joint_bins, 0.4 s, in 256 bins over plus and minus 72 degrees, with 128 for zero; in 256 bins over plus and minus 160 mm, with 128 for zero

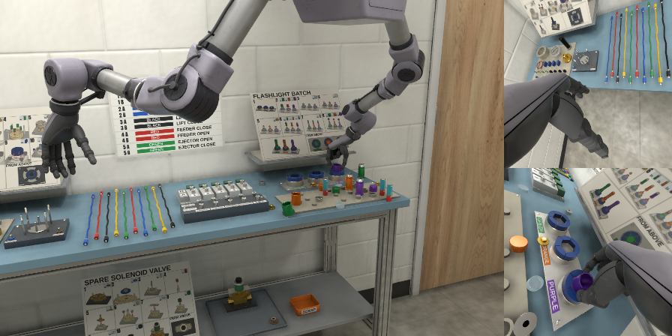R joints -15 39 67 81 -28 -54, 296 -549 928, -1 -2 -100, 98 18 -1, 17, tips 15 23 124, 22 66 125, 5 45 63, -12 42 56, -28 40 51. L joints 17 27 85 26 -87 3, 491 451 1142, -37 -5 -93, -93 -7 37, 96, tips 15 12 123, 26 -105 124, 5 -106 125, -16 -106 122, -40 -102 103. Torso joints 781. Base. Camera -441 945 1402, 60 -75 -28, -79 -61 -3

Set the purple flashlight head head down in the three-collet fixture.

128 128 129 128 128 129 55 127 117 130 129 139 131 128 128 128 128 128 128 128 128 128 128 128 128 128 128 128 255 128 128 128 128 128 128 128 128 128 128 128 128 128 128 128 128 128 128 128
